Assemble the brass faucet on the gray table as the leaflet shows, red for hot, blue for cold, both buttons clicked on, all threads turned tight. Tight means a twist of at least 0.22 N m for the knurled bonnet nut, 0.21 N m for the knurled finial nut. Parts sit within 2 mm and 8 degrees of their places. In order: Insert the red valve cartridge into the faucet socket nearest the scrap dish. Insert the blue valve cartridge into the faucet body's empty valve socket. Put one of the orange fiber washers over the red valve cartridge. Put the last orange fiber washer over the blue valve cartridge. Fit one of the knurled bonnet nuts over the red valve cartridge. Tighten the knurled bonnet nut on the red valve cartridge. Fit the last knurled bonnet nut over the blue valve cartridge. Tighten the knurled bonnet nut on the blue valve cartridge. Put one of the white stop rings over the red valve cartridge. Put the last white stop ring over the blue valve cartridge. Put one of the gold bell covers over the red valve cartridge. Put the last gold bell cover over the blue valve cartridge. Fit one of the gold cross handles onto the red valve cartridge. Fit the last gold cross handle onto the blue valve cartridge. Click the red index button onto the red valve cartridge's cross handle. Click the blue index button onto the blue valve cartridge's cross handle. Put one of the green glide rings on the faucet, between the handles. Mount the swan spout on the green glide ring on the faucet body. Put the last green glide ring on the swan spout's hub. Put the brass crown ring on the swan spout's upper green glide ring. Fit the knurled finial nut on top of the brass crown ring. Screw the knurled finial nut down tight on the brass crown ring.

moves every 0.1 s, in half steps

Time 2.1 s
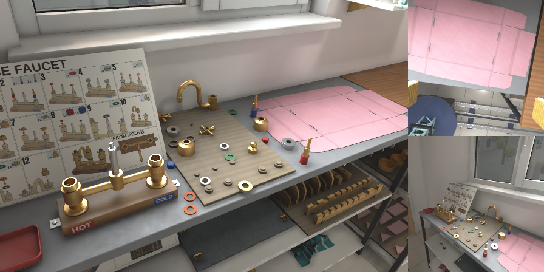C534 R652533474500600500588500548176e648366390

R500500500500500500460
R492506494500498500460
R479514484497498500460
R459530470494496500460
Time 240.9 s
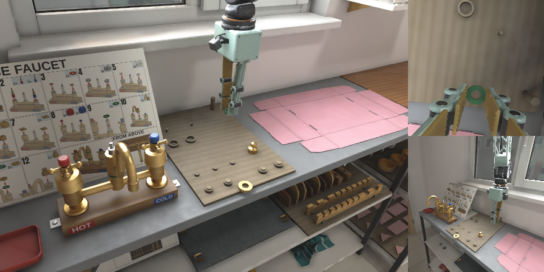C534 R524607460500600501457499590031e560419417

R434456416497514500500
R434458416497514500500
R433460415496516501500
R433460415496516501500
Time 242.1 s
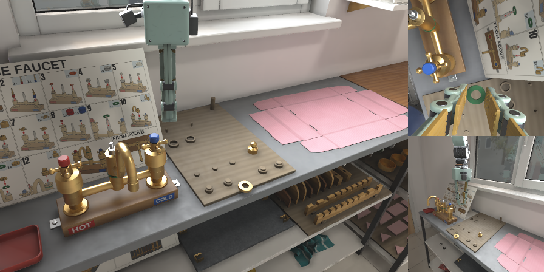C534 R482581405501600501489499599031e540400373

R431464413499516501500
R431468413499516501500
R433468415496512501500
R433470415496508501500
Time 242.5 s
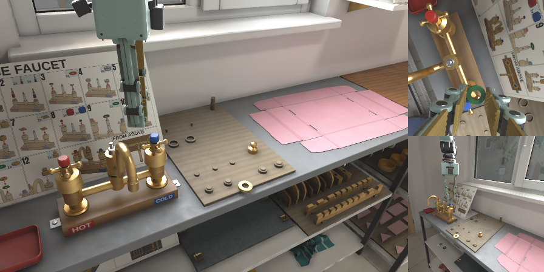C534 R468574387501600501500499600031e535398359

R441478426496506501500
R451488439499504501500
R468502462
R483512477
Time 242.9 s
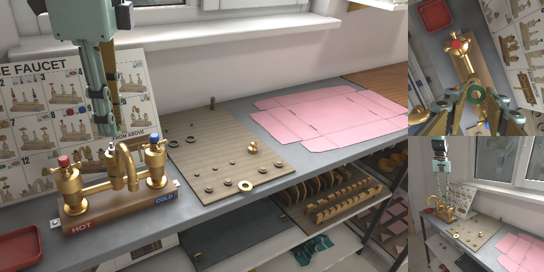C534 R459573376501600501502499600031e531398350

R494522491
R499524499
R500518500
hold
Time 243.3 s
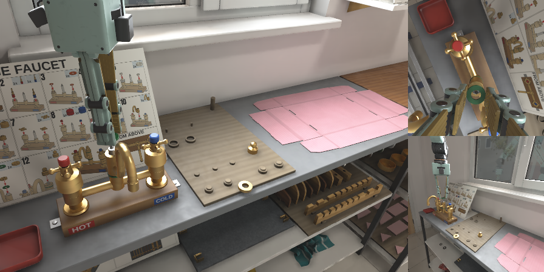C534 R458577375501600500502500600031e529401350

hold
hold
R500510500
R500520500
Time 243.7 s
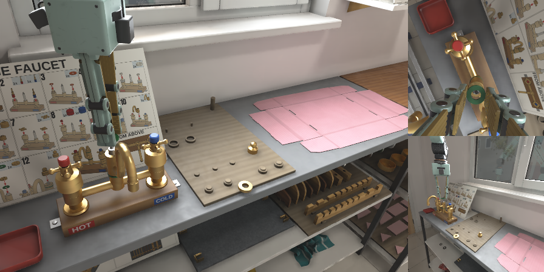C534 R458578375501600500502500600031e528401351

R500528500
R501526501
R500522500
R500516500
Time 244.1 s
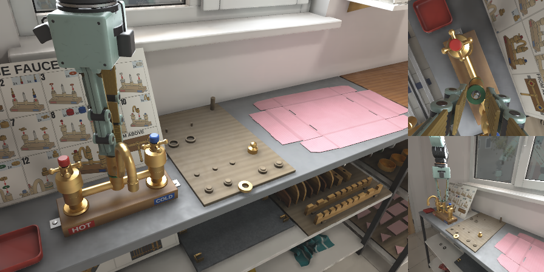C534 R458583375501600500502500600031e526404352

R500514500
R500514500
R500512500
hold
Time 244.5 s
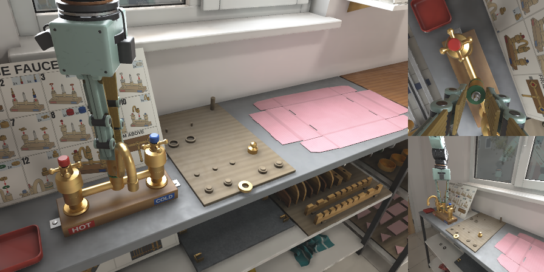C534 R458585375501600500502500600031e524406352

hold
hold
R500500500500500500510
R500500500500500500508
hold
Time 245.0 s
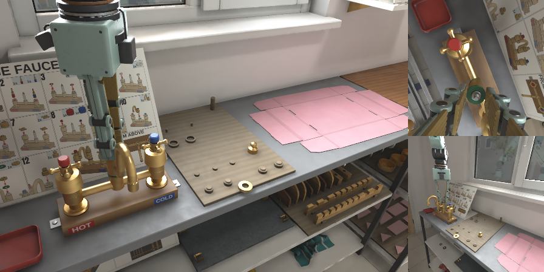C534 R458585375500600500502500600035e525406352

hold
R500492500
R500474500
R501452501500500503500
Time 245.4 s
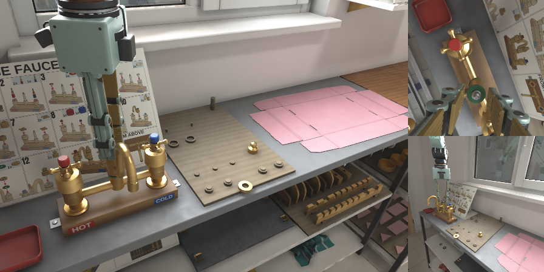C534 R458583375500600500502500600039e526405351

R504434501501500504500
R514428503503500506505
R527430504501500507500
R551444509501498507500
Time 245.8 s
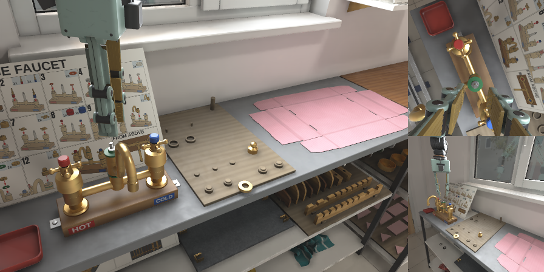C534 R461569375495600502502498600039e536393349

R569468513503498506500
R586496513
R598520516501498499500
R602536520
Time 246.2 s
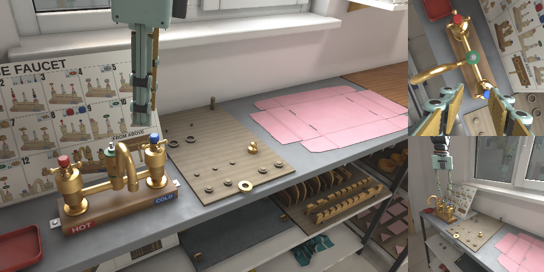C534 R478567379491600503500497600044e547384351

R602546517
R599554517
R596558517500498494500
R595562516
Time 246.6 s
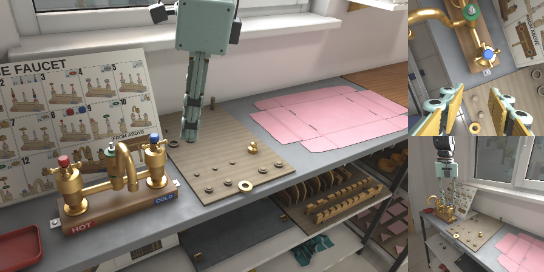C534 R499577383492600503499497600044e549385358

R592564516
R590566515500500494500
R588568515
R583570513499502493500
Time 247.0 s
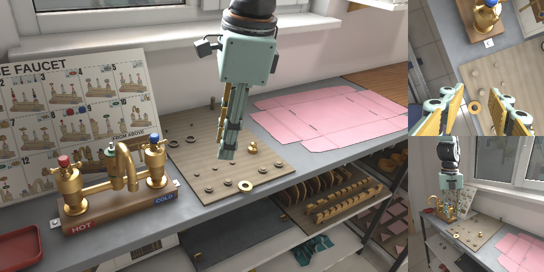C534 R518591386494600503499497600044e547392370

R573568512497504492500
R555560510494504491500
R535550507496504493500
R520538503
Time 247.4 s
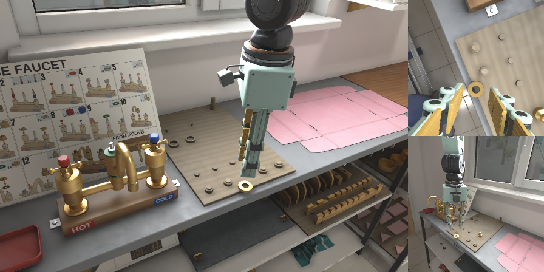C534 R531604388499600501502499600044e542402380

R507530501497500497500
R500520500499500499500
R499508501
R500502500
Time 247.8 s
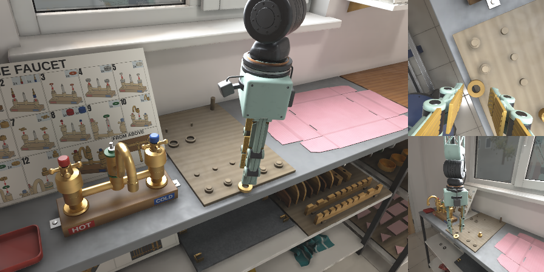C534 R531609388500600500502500600044e539407383

hold
hold
R500508500
R500518500
